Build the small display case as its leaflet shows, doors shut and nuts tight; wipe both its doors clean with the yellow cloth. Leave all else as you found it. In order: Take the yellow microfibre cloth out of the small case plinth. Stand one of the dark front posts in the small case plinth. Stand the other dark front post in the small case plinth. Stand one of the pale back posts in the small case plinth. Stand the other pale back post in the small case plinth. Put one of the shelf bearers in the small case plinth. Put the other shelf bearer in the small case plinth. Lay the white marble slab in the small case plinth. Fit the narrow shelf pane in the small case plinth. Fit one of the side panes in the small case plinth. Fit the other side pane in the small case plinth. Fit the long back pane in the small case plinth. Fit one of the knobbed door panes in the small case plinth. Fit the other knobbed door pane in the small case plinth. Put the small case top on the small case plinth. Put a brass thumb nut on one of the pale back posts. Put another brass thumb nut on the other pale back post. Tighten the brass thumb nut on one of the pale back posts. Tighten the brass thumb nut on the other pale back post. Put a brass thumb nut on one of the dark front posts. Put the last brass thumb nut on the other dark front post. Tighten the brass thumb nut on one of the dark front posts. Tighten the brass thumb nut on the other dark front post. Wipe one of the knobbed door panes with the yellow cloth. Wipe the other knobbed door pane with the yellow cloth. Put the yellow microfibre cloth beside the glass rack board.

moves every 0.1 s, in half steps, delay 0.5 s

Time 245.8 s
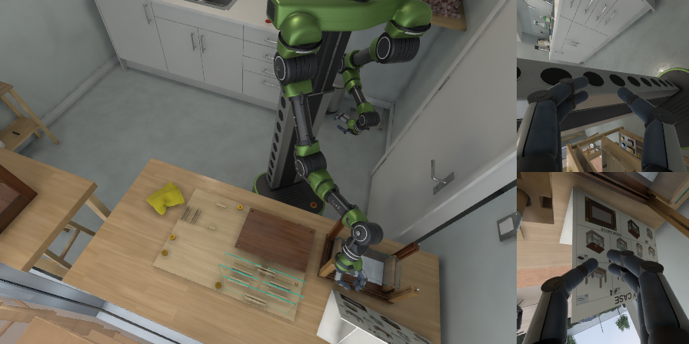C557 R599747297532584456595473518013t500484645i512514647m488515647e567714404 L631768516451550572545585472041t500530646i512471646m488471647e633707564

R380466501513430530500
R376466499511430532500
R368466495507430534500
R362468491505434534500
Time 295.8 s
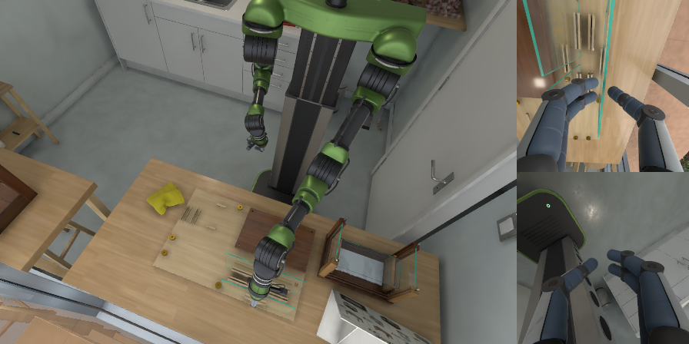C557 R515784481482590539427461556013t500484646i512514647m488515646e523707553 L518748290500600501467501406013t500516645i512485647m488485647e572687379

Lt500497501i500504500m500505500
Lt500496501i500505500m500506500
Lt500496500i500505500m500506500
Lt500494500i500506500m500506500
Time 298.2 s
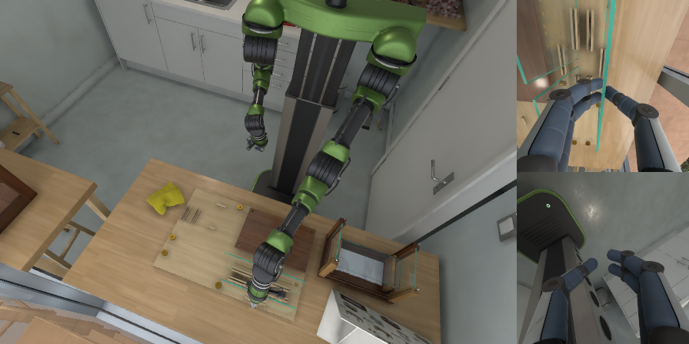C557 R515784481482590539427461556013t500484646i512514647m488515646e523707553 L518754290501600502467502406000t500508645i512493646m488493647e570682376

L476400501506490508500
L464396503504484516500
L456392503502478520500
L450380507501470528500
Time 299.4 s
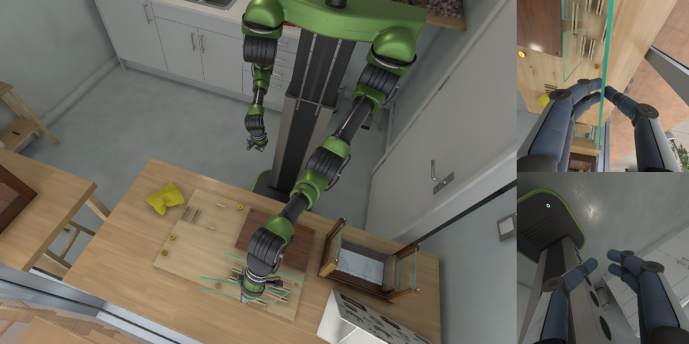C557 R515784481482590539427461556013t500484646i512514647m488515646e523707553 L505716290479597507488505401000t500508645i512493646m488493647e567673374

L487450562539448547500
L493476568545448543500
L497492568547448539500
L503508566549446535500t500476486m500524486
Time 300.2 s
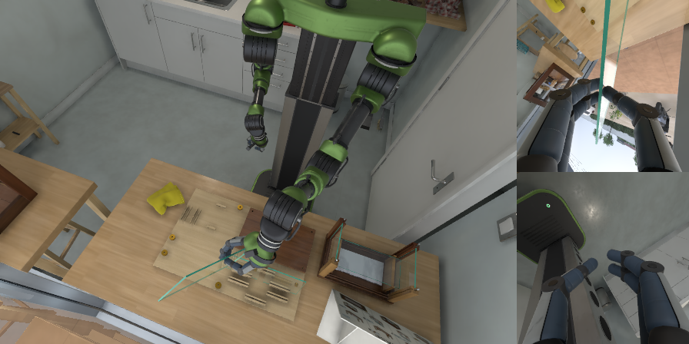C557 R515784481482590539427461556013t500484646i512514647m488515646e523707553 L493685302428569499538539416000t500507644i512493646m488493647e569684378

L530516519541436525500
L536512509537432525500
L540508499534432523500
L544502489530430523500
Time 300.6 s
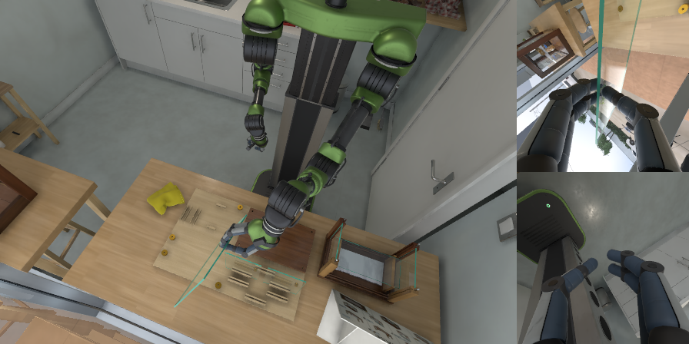C557 R515784481482590539427461556013t500484646i512514647m488515646e523707553 L493687312418556491551566444000t500507644i512492647m488493647e571694384

L548496479525428525500t500478488
L555490473521426526500
L555486469517430524500
L542488477512448518500
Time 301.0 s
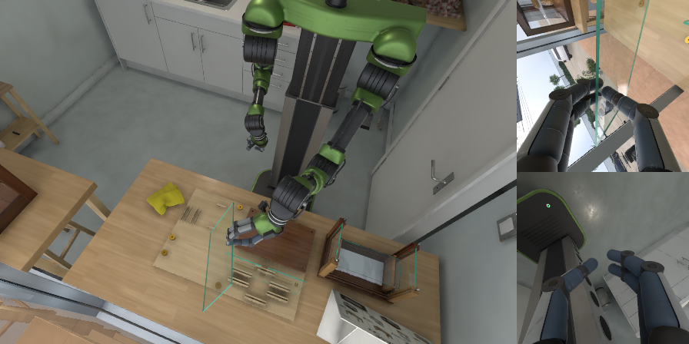C557 R515784481482590539427461556013t500484646i512514647m488515646e523707553 L497690315416548474553582481000t500507644i512492647m488492648e574701388

hold
L512494496
L504494502500498504500
Lt500479489i500525486m500526484
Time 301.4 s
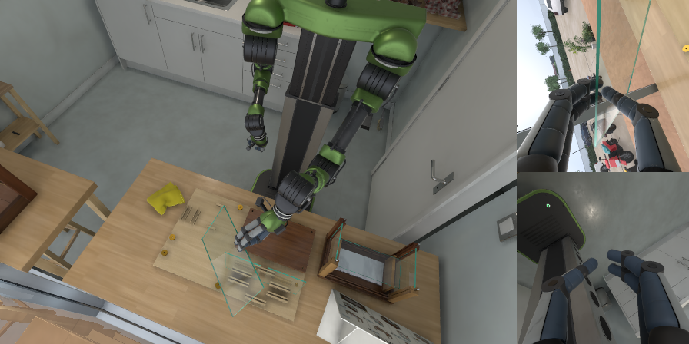C557 R515784481482590539427461556013t500484646i512514647m488515646e523707553 L504690312426544449543589514000t500507644i512492647m488492648e577706391

hold
L504496502
L516494496500488506500
L536490485506464516500
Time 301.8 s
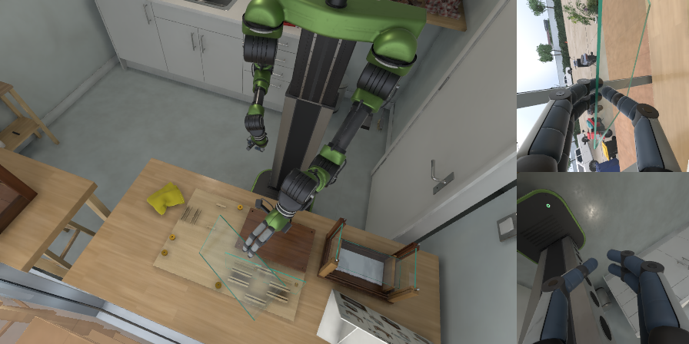C557 R515784481482590539427461556013t500484646i512514647m488515646e523707553 L509689308436542435532591528000t500507644i512492647m488492648e577707392

L559484475509444524500
L573480470513432528500
L581478472513428530500
L583476474513426532500
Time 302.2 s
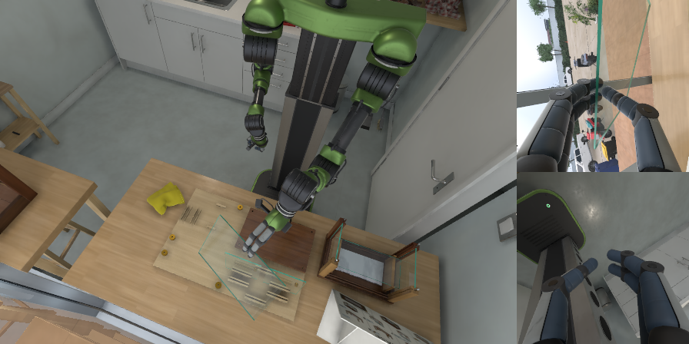C557 R515784481482590539427461556013t500484646i512514647m488515646e523707553 L509689308436542436531591528000t500507644i512492647m488492648e578707392

L587476476511426534500
L588476480511428534500
L590476484511428534500t500480490i500525485m500527484
L592474486511428536500
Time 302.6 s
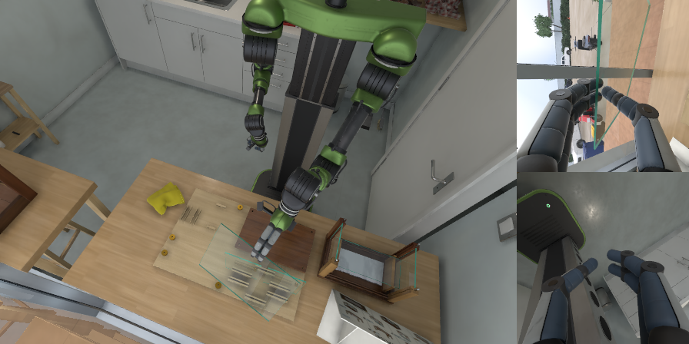C557 R515784481482590539427461556013t500484646i512514647m488515646e523707553 L517688305449539423514592538000t500507644i512492647m488492648e579708393

L594472488511428536500
L598472490511428538500
L598474492511430538500
L598476494509430540500
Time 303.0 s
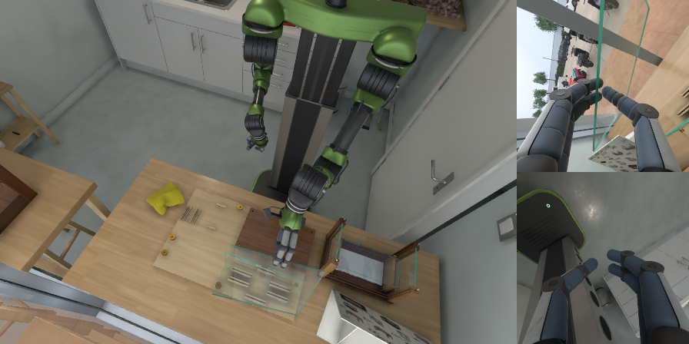C557 R515784481482590539427461556013t500484646i512514647m488515646e523707553 L531684300477539411481588544000t500507644i512492647m488492647e581709392

L598480496509430540500
L596484498511430540500
L596488502511432540500
L594492504511432542500
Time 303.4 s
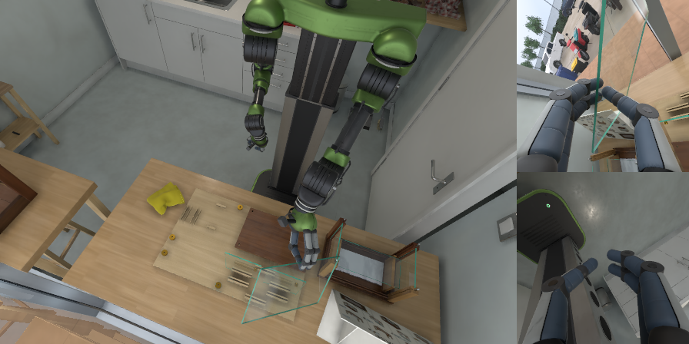C557 R515784481482590539427461556013t500484646i512514647m488515646e523707553 L546681297506544410448578535000t500507644i512492647m488492647e582707390

L594494506511432542500
L592496506511432542500
L590498508513434542500
L590500508513434542500
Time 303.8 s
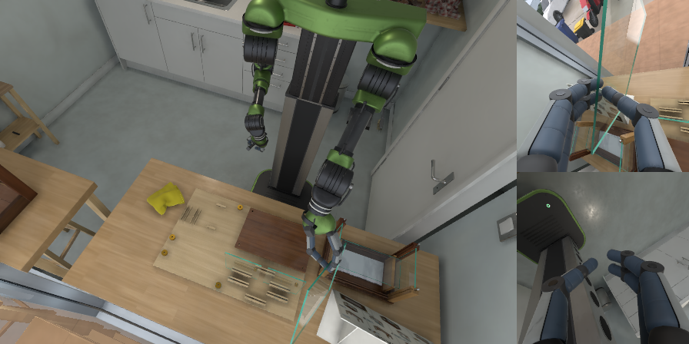C557 R515784481482590539427461556013t500484646i512514647m488515646e523707553 L563678296529554421422562514000t500507644i512492647m488492647e585705386

L588502508513434542500i500525484m500525485
L588504508513434542500
L588508510513434542500
L588510512513434542500
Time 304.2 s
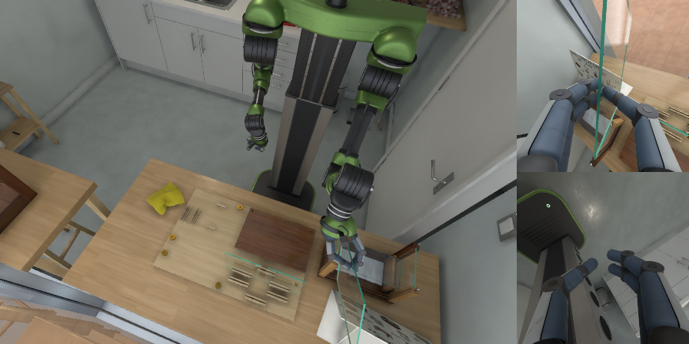C557 R515784481482590539427461556013t500484646i512514647m488515646e523707553 L578678297541567439410542485000t500508644i512492647m488494647e590703381

L588514512515436542500
L590518514517436542500m500523486
L590526516519436542500
L592536520521436542500
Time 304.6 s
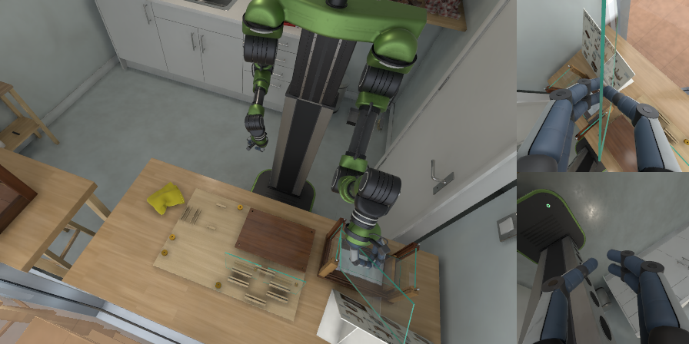C557 R515784481482590539427461556013t500484646i512514647m488515646e523707553 L592680299542582461414523454000t500508645i512493647m488494646e598701376

L588548522521442540500
L578558522521450534500
L558562519515462524500
L534560513510478514500
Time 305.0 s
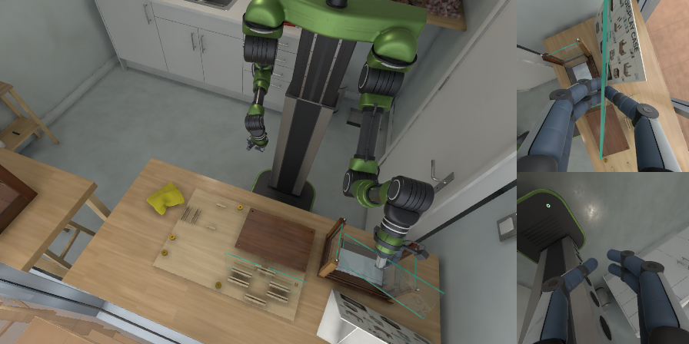C557 R515784481482590539427461556013t500484646i512514647m488515646e523707553 L606683301531593482432509427000t500509645i512493647m488495646e608699373

L512548508
hold
L498508504
hold
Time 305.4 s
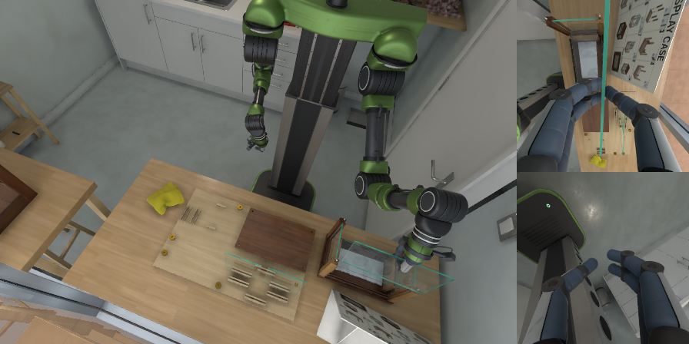C557 R515784481482590539427461556013t500484646i512514647m488515646e523707553 L620691304511599501458506409000t500509645i512493646m488495646e620701374

hold
L500494504500500500500
hold
L496498504500504500500
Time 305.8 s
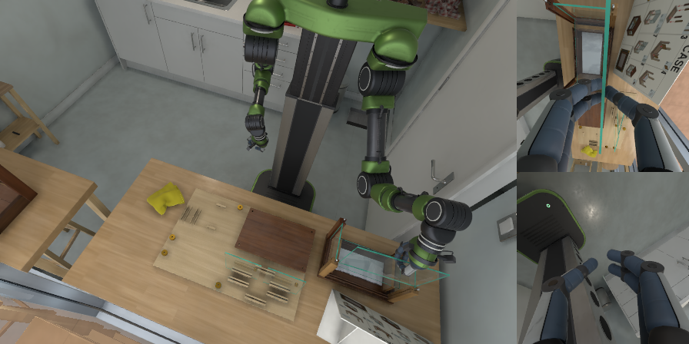C557 R515784481482590539427461556013t500484646i512514647m488515646e523707553 L624700306504600506467507406000t500509645i512494646m488495646e623705378

L494504506500508498500
L494508506500510498500
L496510506
L498506504
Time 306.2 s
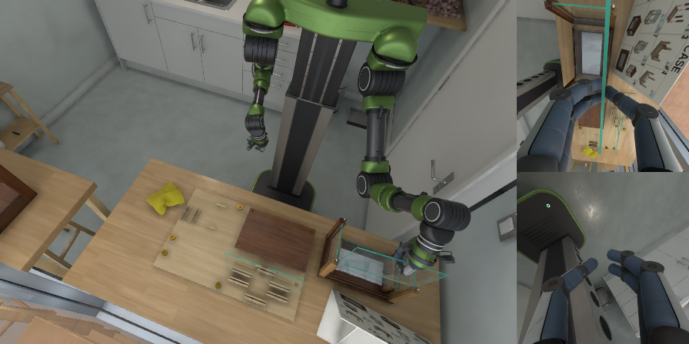C557 R515784481482590539427461556013t500484646i512514647m488515646e523707553 L624700306504600506467507406000t500509645i512494646m488495646e623706378

L496502506
L494498506
Lt500477488m500522487
L496500504
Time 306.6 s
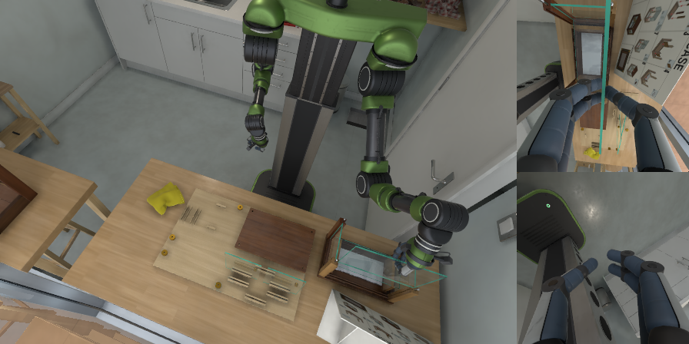C557 R515784481482590539427461556013t500484646i512514647m488515646e523707553 L624702306505600506463508407000t500509645i512494646m488495646e623706379

L498502502
L498508504
L498494504
hold
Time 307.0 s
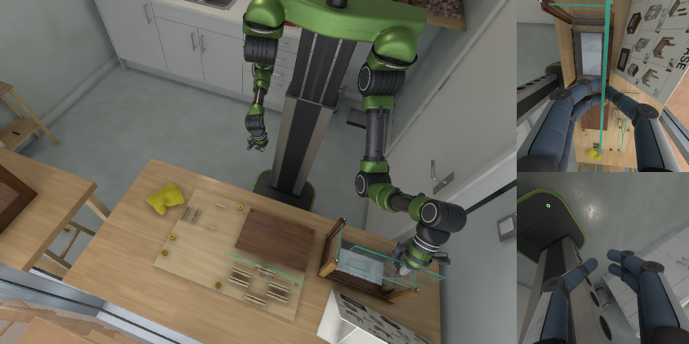C557 R515784481482590539427461556013t500484646i512514647m488515646e523707553 L623703306505600506462508408000t500509645i512494646m488495646e623707379

hold
hold
hold
hold
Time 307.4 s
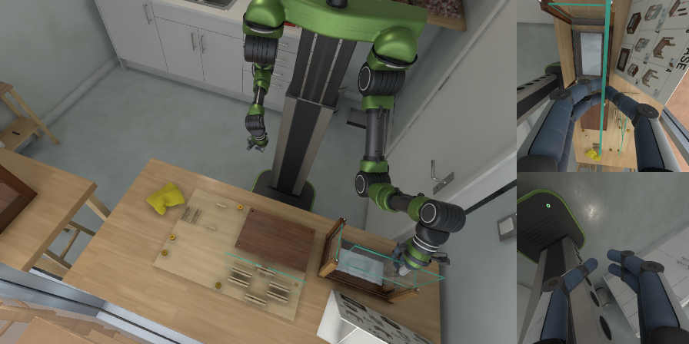C557 R515784481482590539427461556013t500484646i512514647m488515646e523707552 L624703306505600506463508408000t500509645i512494646m488495646e623707380

L498484504
L498474504
L498472504
hold
hold
